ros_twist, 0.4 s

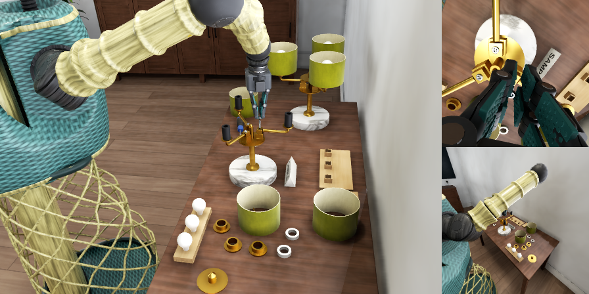R 659 -269 264, -2 -1 -100, 92 -40 -1, 9. Base. Camera 0 -1370 937, 35 77 -53, 89 -46 -7

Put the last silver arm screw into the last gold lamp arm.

twist: {linear: {x: 0.000, y: 0.002, z: -0.024}, angular: {x: 0.00, y: 0.00, z: 0.00}}
gripper: {position: 0.000}
cmd_vel: {linear: {x: 0.000, y: 0.000}, angular: {z: 0.000}}
